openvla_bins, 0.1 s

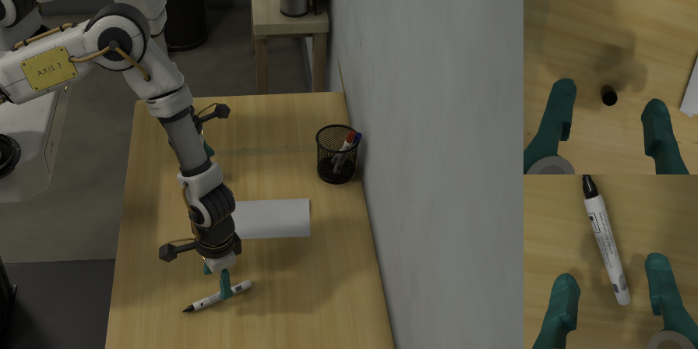R -80 193 1458, 2 74 67, -48 -58 66, 53. L -117 -27 1712, 39 67 63, 5 67 -74, 53. Camera 1175, -2 -74 -67

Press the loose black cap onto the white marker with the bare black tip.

125 134 131 128 128 128 163 129 131 131 128 128 129 163
